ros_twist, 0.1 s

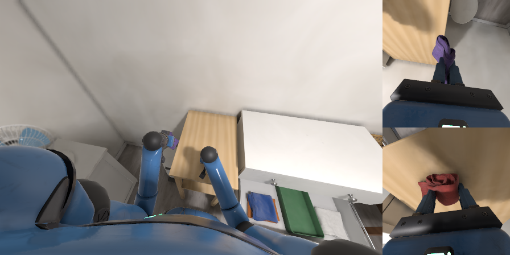R 426 -34 322, 25 -11 -96, 10 99 -9, 55. L 460 208 458, 57 0 -82, 0 100 0, 12. Base. Head 11 52. Camera 104 15 1054, 61 12 -78, 20 -98 0

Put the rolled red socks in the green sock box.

right_twist: {linear: {x: -0.004, y: -0.005, z: -0.002}, angular: {x: 0.00, y: 0.00, z: 0.00}}
right_gripper: {position: 0.045}
left_twist: {linear: {x: 0.000, y: 0.000, z: 0.000}, angular: {x: 0.00, y: 0.00, z: 0.00}}
left_gripper: {position: 0.007}
cmd_vel: {linear: {x: 0.000, y: 0.000}, angular: {z: 0.00}}
head: {pan: 0.00, tilt: 0.00}
